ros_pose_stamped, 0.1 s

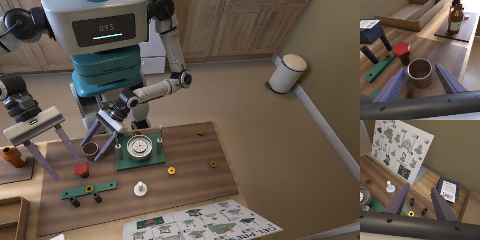R 516 -236 254, 74 24 -63, 31 -95 0, 59. L 367 -179 51, 30 -75 -59, -93 -37 0, 81. Base. Camera 840 -124 860, -48 35 -81, 44 89 12
right_pose: {position: {x: 0.5162, y: -0.2357, z: 0.2543}, orientation: {x: -0.890, y: -0.142, z: -0.427, w: 0.066}}
right_gripper: {position: 0.0587}
left_pose: {position: {x: 0.3671, y: -0.1790, z: 0.0511}, orientation: {x: 0.738, y: -0.499, z: 0.377, w: 0.254}}
left_gripper: {position: 0.0805}
base: {forward: 0.0000, left: 0.0000, turn_left: 0.000}

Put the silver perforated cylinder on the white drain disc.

left_pose: {position: {x: 0.3673, y: -0.1790, z: 0.0514}, orientation: {x: 0.738, y: -0.499, z: 0.377, w: 0.254}}
left_gripper: {position: 0.0535}
base: {forward: -0.0001, left: 0.0000, turn_left: 0.000}
